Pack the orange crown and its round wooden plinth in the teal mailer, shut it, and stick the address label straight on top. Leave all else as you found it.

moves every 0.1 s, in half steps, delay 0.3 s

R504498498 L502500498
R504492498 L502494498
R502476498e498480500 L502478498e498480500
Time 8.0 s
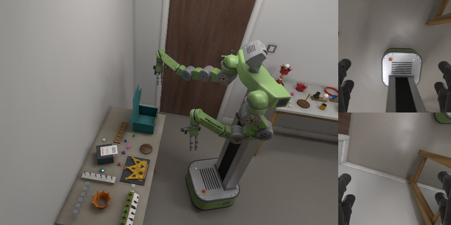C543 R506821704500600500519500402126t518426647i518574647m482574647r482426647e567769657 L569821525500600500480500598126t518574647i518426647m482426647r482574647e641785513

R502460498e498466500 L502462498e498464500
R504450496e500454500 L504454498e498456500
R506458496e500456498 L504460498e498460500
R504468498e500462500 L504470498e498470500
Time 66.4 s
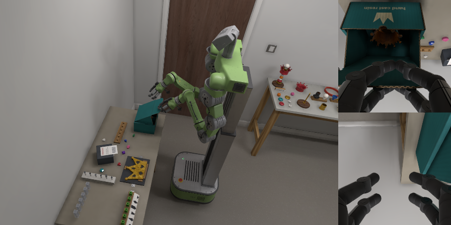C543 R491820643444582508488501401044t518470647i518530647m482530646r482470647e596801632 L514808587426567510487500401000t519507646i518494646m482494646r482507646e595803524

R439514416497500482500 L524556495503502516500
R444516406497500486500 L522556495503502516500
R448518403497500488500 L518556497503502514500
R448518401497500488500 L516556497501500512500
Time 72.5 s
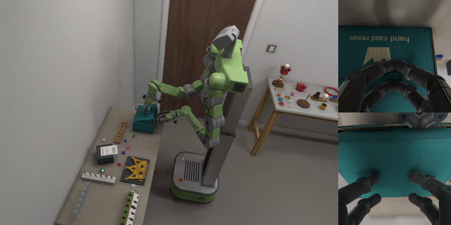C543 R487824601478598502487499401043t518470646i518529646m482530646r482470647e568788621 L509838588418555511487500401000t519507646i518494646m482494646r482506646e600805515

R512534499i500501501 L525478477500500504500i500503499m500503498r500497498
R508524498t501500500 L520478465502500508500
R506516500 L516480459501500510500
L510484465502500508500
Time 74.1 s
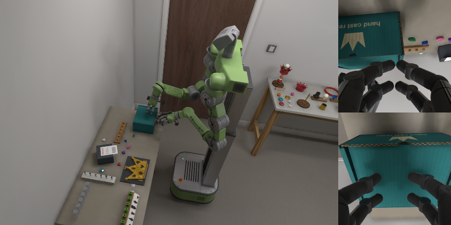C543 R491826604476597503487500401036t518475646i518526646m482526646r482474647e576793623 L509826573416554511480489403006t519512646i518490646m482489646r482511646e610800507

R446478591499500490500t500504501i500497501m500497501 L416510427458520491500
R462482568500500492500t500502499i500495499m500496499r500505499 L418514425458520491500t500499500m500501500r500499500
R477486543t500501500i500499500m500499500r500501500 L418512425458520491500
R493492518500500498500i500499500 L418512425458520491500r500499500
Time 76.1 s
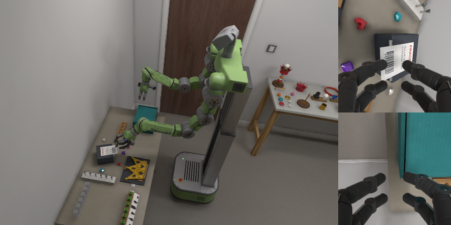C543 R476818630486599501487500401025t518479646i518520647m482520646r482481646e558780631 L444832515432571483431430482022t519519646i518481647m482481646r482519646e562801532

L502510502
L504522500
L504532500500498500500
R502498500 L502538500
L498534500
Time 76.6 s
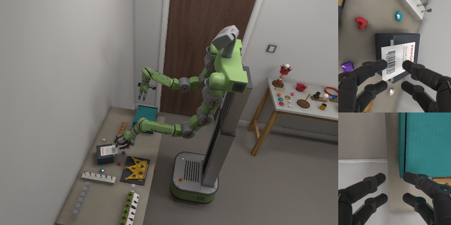C543 R476818630487599501487500401025t518479646i518520647m482520646r482481646e558780631 L443834515432571483431430482022t519519646i518481647m482481646r482519646e563802532

L492530498
L486522497
L480510495
L476500493
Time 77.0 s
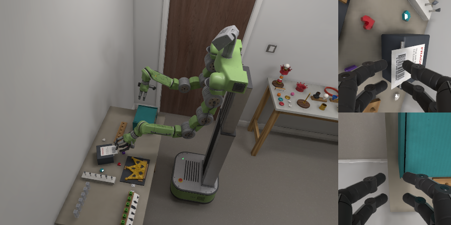C543 R476818630486599501487500401025t518479646i518520647m482520646r482481646e558780631 L443841515432571482431430482022t519519646i518481647m482481646r482519646e563802532

L480498495
L488496497
L496498500
hold
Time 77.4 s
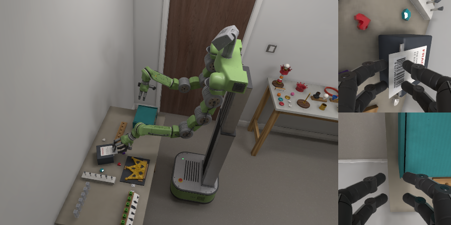C543 R476818630486599501487500401025t518479646i518520647m482520646r482481646e558780631 L438843513432571482431430482022t519519646i518481647m482481646r482519646e559801531

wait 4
L504496500
hold
hold
hold
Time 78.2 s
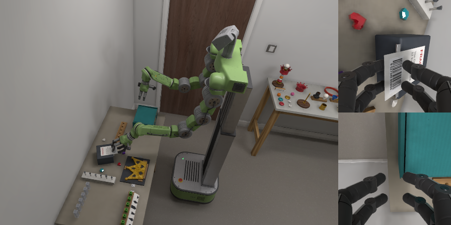C543 R476818630486599501487500401025t518479646i518520647m482520646r482481646e558780631 L437844513432571482431430482022t519519646i518481647m482481646r482519646e557800531

L502494502t500499500i500503499m500502500r500498500
L500490502t500496500i500504499m500504500r500496500
L500484500i500504500
L502480500t500499500i500503499m500502499r500497499
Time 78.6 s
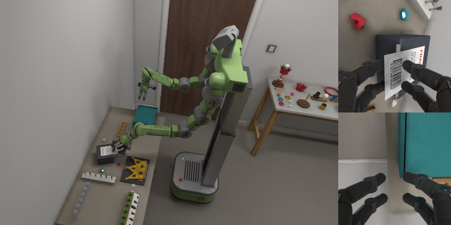C543 R476818630486599501487500401025t518479646i518520647m482520646r482481646e558780631 L438843513432571482431430482022t519519646i518481647m482481646r482519646e557800531

L502482500t500496499i500508498m500508498r500492498
L502488500t499500500i500501500m500501500r500499500
Lt500497499i500504499m500505499r500495499
L502496500t500501501i500497501m500497501r500503501
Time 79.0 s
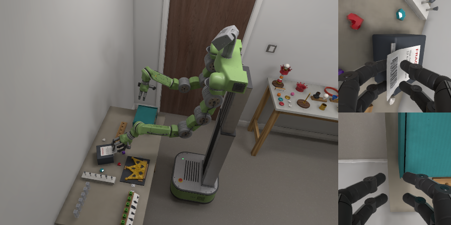C543 R476818630487599501487500401025t518479646i518520647m482520646r482481646e558780631 L437840513432571482431430481014t519515646i518485646m482485646r482515646e557800531

Lt500499501i500500501m500500501r500500501
Lt500497501i500502501m500502501r500498501
hold
Lt500495500i500504500m500504500r500495500
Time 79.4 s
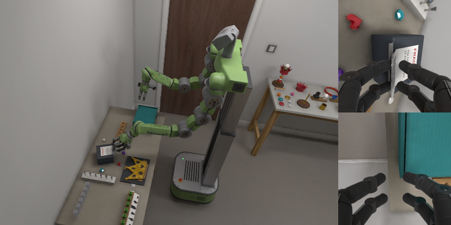C543 R476818630486599501487500401025t518479646i518520647m482520646r482481646e558780631 L437839513432571482431430482010t518514646i518488645m482488646r482512646e557800531

Lt500495500i500504500m500504500r500495500
Lt500495500i500504500m500504500r500495500
Lt500496500i500504500m500504500r500496500
L500494500t500498498i500503498m500503498r500496498
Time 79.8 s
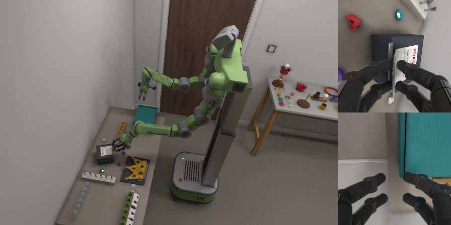C543 R476818630486599501487500401025t518479646i518520647m482520646r482481646e558780631 L437839513432571482431430482003t518509647i518491646m482491646r482509646e557800531

L498488500t500495497i500508496m500508496r500492496
L494478498t500492495i500513493m500513493r500487493
L492470498t500492496m500512494r500488494
L488460497i500511495
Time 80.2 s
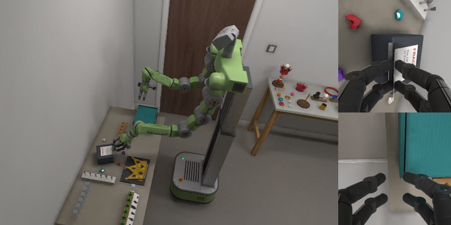C543 R476818630486599501487500401025t518479646i518520647m482520646r482481646e558780631 L437839513432571482431430482000t518507646i518493646m482493646r482506647e557800531

L486456497m500511495
L484448495
L486438495
L496424500
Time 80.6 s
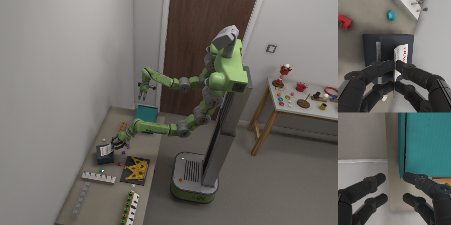C543 R476818630486599501487500401025t518479646i518520647m482520646r482481646e558780631 L435832512432571482431430482000t518506646i518494645m482494646r482505646e554799531

L510418507
L530434530500504504500
L551462555500508508500
L565488578499510510500
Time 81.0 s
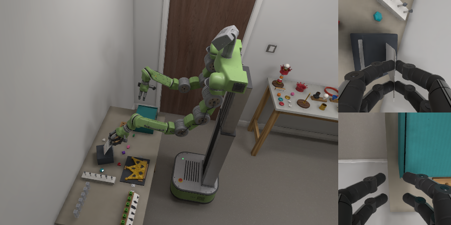C543 R475818630487599501487500401025t518479646i518520647m482520646r482481646e558780631 L433819512432571483431430482000t518506646i518494645m482494646r482505646e550796530

L569500588499510512500
L571508592499512512500
L569508592499512512500
L569508592499514512500
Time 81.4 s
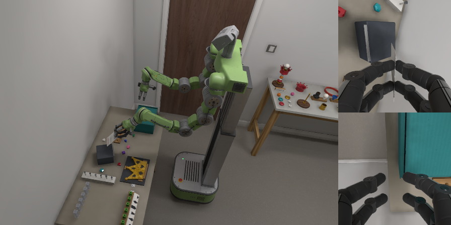C543 R476818630487599501487500401025t518479646i518520647m482520646r482481646e558780631 L443812524427567486434426485000t518506646i518494645m482494646r482505646e558798533

L569508592499514514500
L571508590499512514500
L571506590499512514500
L569506590499514512500
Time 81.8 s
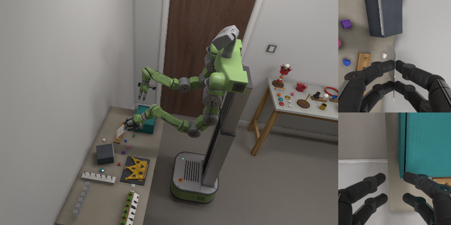C543 R476818630487599501487500401025t518479646i518520647m482520646r482481646e558780631 L456814543421560492440420492000t518506646i518494645m482494646r482505646e575803536

L569506592501514512500
L569506592501512512500
L569508590499512512500
L569508590499514514500
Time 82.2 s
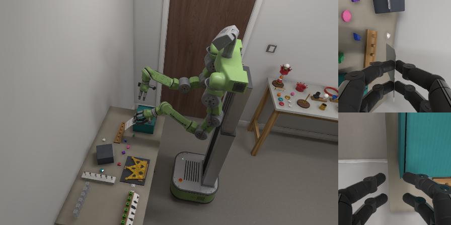C543 R476818630487599501487500401025t518479646i518520647m482520646r482481646e557780631 L470815562415553498447415497000t518506646i518494645m482494646r482505646e589805534

L569508590499514512500
R502502500500500496500 L567506588501512512500
R500502500500500492500 L561506582501512512500
R500502500 L546506561500510508500
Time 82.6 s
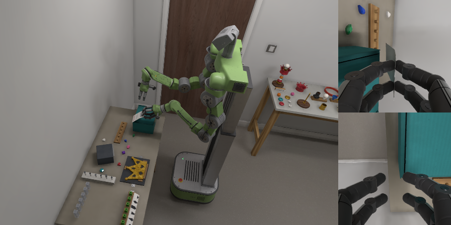C543 R476818630487599501487500401025t518479646i518520647m482520646r482481646e557780631 L484816581411545505455411502000t518506646i518494645m482494646r482505646e596805528

L530504540500506504500
L515502519500504502500
hold
hold
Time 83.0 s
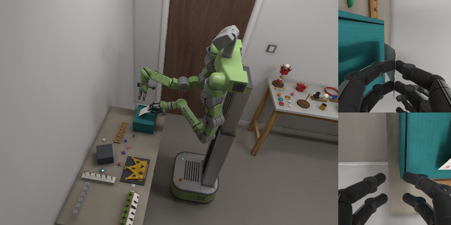C543 R475819630490600502487500401025t518479646i518520647m482520646r482481646e555778631 L494817596408539511462408505000t518506646i518494645m482494646r482505646e595805526

hold
hold
hold
hold
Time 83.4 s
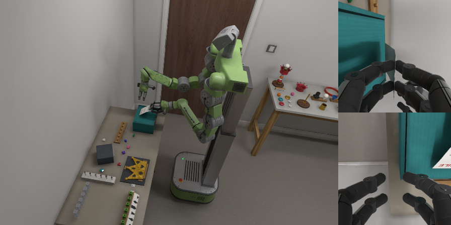C543 R476819630490599502487500401025t518479646i518520647m482520646r482481646e556779631 L495817597408538513463407505000t518506646i518494645m482494646r482505646e594805526

L500500498
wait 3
R501502488 L502502500
R498506474 L502506500
R493512449 L502510500
R490516431 L500516500
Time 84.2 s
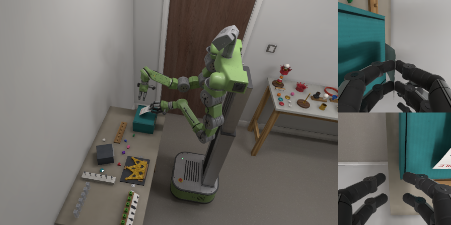C543 R476819630490599502487500401025t518479646i518520647m482520646r482481646e556779631 L495817597408538513462407505000t518506646i518494645m482494646r482505646e594805526

R489518417500500500500 L498520500
R489520413 L498522498
R489524419 L500522498
R492528429 L500522500
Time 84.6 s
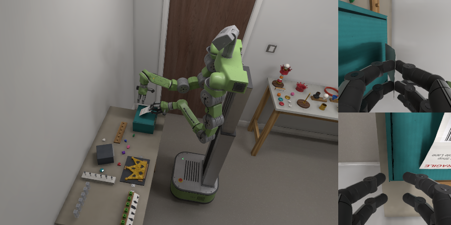C543 R474821621490600502487500401025t518479646i518520647m482520646r482481646e554779627 L495820597408538513462407505000t518506646i518494645m482494646r482505646e594806526

R497534450 L500520502
R502538470 L500518502
R503536486 L502512502
R502530496 L502506500
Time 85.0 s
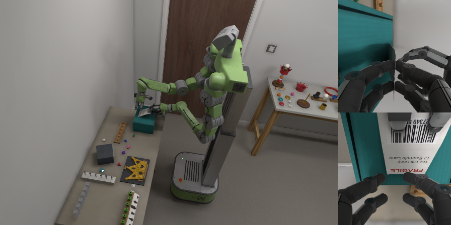C543 R471826605491600502487501401025t518479646i518520647m482520646r482481646e551779620 L494824597408538513462407505000t518506646i518494645m482494646r482505646e595806525

R502520500
R504516502 Lt500495498i500508497m500508497r500491496
Rt500501500 Lt500498500i500503499m500503499r500497499
Lt500501500i500499500m500499500r500501500
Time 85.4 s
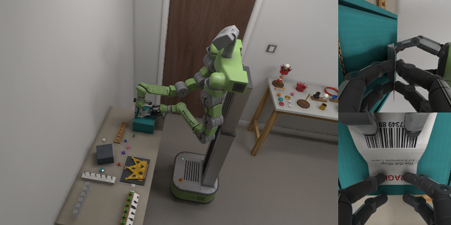C543 R471833600491600502487500401024t518479646i518520647m482520646r482481646e551781618 L494827597408538513462407505000t518506646i518494645m482494646r482505646e595806526

Ri500499500m500499500r500501500 Lr500501500
R504514502t500504499i500494498m500494498r500506498 Lt500502500i500498500m500498500r500502500
R504514502500500500500t500507498i500489497m500489497r500511497 Lt500502500i500498500m500497500r500502500
Rt500508498i500489497m500489497r500511497 Lt500506500i500494500m500493500r500507500
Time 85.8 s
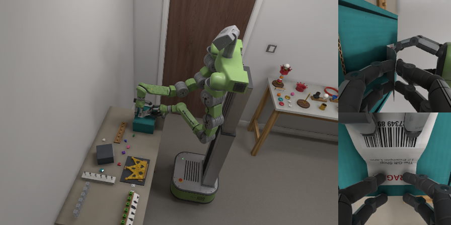C543 R471834600490600501487500401024t518479646i518519646m482520646r482481646e551781618 L494827597408538513462407505000t518507646i518493646m482493646r482506646e595806526

Rt500499501i500505502m500505502r500494502 Lt500512500i500489500m500486500r500513500
Lt500512500i500489500m500483500r500513500
Rt500494503i500510503 Lm500485500
Rt500493504i500510503 Li500496500m500489500
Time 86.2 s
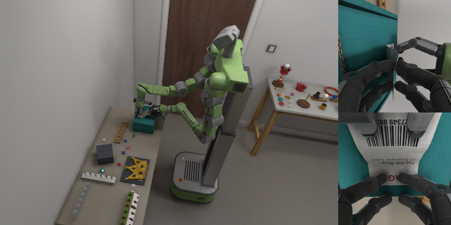C543 R471834601491600502487500401012t518483645i518511644m482512644r482489644e551781618 L494827597408538513462407505004t518510646i518490646m482490646r482509646e595806526

Ri500510503r500499500
Rt500493503i500509503
Lm500499501
Rt501492503i500507503 Lm500500501
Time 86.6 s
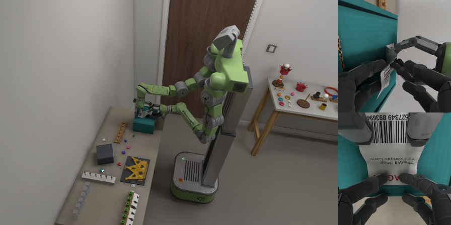C543 R471834600491600501487500401017t518483645i518516645m482520647r482480647e551781618 L494827597408538513462407505027t518521646i518479646m482473646r482521646e595806526

Ri500508503 Lm500501501
Rt500491503 Lm500502501
Ri500508502 Lm500503501
Lm500503500
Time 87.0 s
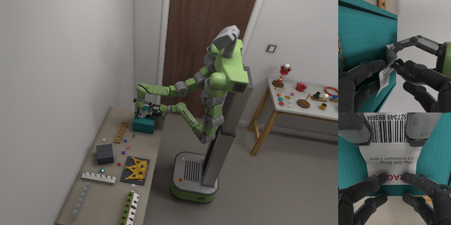C543 R471834600491600501487500401020t518482646i518518646m482520647r482480647e551781618 L494827597408538513462407505028t518522646i518478646m482472646r482522646e595806526

Rt500491502i500509502 L500498502m500503500
Rt500490502 L500498504m500503500
hold
Lm500502500
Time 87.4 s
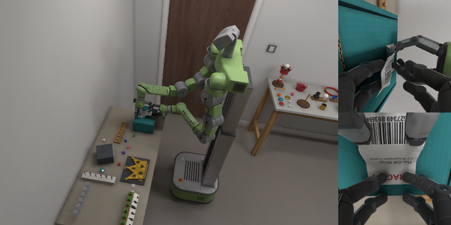C543 R471834600491600501487500401021t519482646i518519646m482520647r482480647e551781618 L494827597408538513462407505027t518522646i518478646m482475647r482522646e595806526

hold
Rt500491503
Ri500508503 L504500500
L508500500
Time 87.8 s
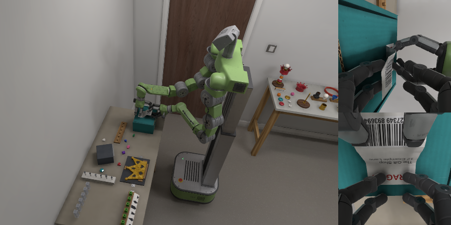C543 R471834600491600501487500401024t519480646i518520646m482520647r482480647e551781618 L494827597408538513462407505027t518522646i518478646m482478647r482522646e594806526

L510498499
Rt500492502 L510498501
Lm500500499
L506500500
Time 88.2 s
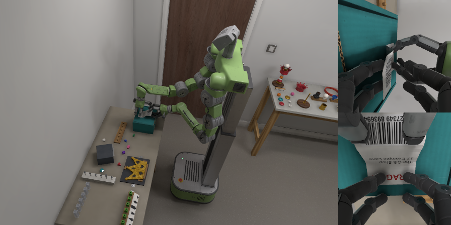C543 R471834600491600501487500401025t519479647i518521647m482520647r482480647e551781618 L495827597408538513462407505027t518522646i518478646m482478647r482522646e595806526

Ri500507502
L506498500
Rt499493502
L506498502
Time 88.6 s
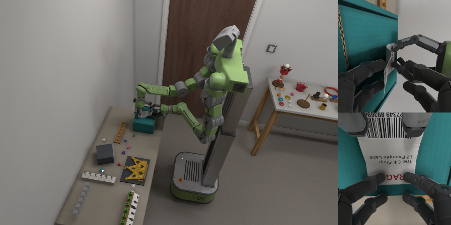C543 R471834600491600501487500401025t519479647i518520647m482520647r482480647e551781618 L496827597408538512463407505027t518522646i518478646m482476647r482522646e595806525

hold
Rt500494502 L506500500m500503498
L506498500
L508498500
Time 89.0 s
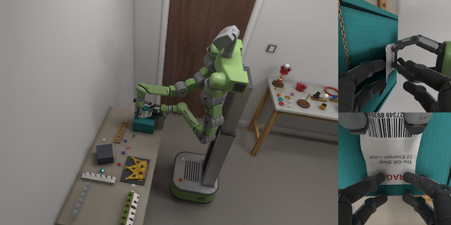C543 R471834600491600501487500401025t518479647i518520647m482520647r482480647e551781618 L496827597408538512463407505027t518522646i518478646m482476647r482522646e595806525

Lm500503498
Rt499495502i500506502
L508498502m500504498
hold
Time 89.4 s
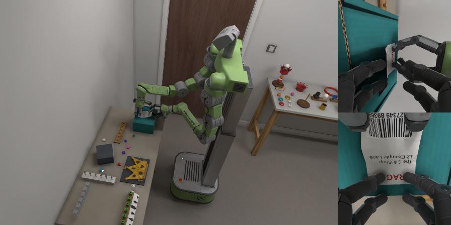C543 R471834600491600501487500401025t519479647i518521647m482520647r482480647e551781618 L496827597408538512463407505027t518522646i518478646m482476647r482522646e595806524

Rt500495501 Lm500500501
L502500500
Rt500496501i500505502
L502500500
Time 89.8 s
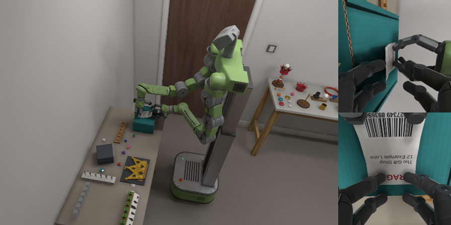C543 R471833600491600501487500401026t518480647i518521647m482520647r482480647e551781618 L498827597408538513463407505027t518522646i518478646m482480645r482522646e595806524

L502500500
Ri500505502
L504500500
Rt500497501
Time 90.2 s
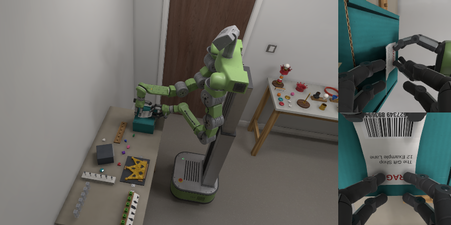C543 R471834600491600501487499401026t518479647i518521647m482520647r482480647e551781618 L498827597408538513462407505027t518522646i518478646m482478646r482522646e595806524

Ri500504502
L502500500
Rt500498501 L504500500
hold
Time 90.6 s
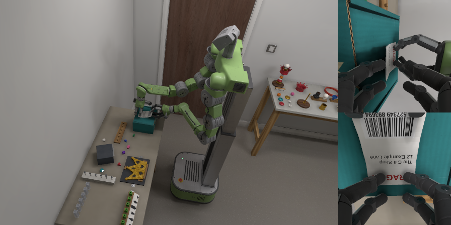C543 R471834600491600501487499401026t518479647i518521647m482520647r482480647e551781618 L498827597408538513462407505027t518522646i518478646m482478646r482522646e595806523

hold
L502500500
Ri500503502 L504500500
Rt500498501 L506500500
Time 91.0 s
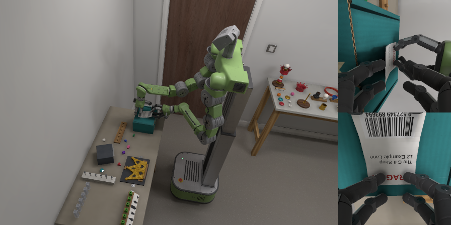C543 R471834600491600501487499401025t518479647i518521647m482520647r482480647e551781618 L499827597408538513463407505027t518522646i518478646m482478646r482522646e596806523

L506500500
Rt500499501 L506500500
L506500500
L508500500
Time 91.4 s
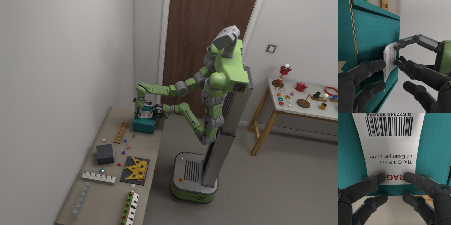C543 R471834600491600501487499401025t518479647i518521647m482520647r482480647e551781618 L500827597408538513463407505027t518522646i518478646m482478646r482522646e596806522

Ri500502502 L508500498
L508498498
L506498500
L506500500
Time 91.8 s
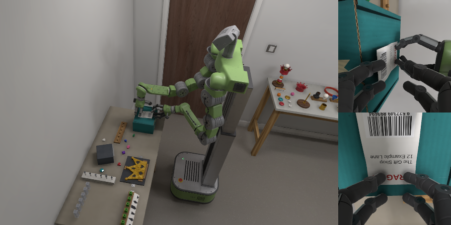C543 R471833600491600501487499401025t518480647i518521647m482520647r482480647e551781618 L501827597408538513462407505027t518522646i518478646m482478646r482522646e596805522

Ri500502501 L506500500
hold
hold
Rt501500500
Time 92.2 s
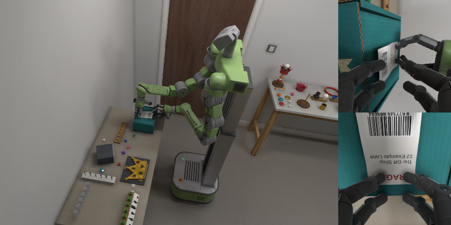C543 R471833600491600500487499401025t518479647i518521647m482520647r482480647e551781618 L502827596408538513463407505027t518522646i518478646m482478646r482522646e596805521

Ri500501501
hold
hold
L506500500
L514498499
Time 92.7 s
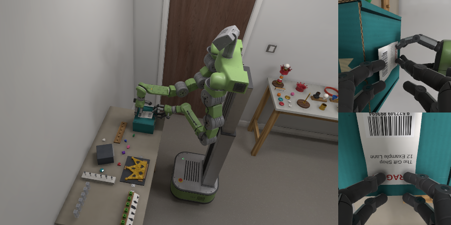C543 R471833600491600501487499401025t519480647i518521647m482520647r482480647e551781618 L503827596408538513463407505027t518522646i518478646m482478646r482522646e596805521

R510514505502500502500t500500501 L531494492
R518512503502500506500i500500501 L547490485t500504500i500496500m500496500r500504500
R528508500503500510500 L556486475t500509500i500491500m500491500r500509500
R540506498503500512500t500499500 L554484469t500514500i500486500m500486500r500514500
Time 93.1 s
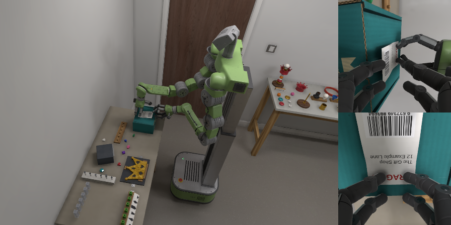C543 R471833600490600500488499401025t519480647i518521647m482520647r482480647e551781618 L505827596408538513462407505027t518522646i518478646m482478646r482522646e596805520

R544506497t500498500 L542486464t500516500i500483500m500483500r500517500
R544508497 L528490464t500517500i500481500m500481500r500518500
R544508497 L516492463t500518500i500481500m500481500r500519500
R544508497 L512494465t500518500i500481500m500481500r500519500
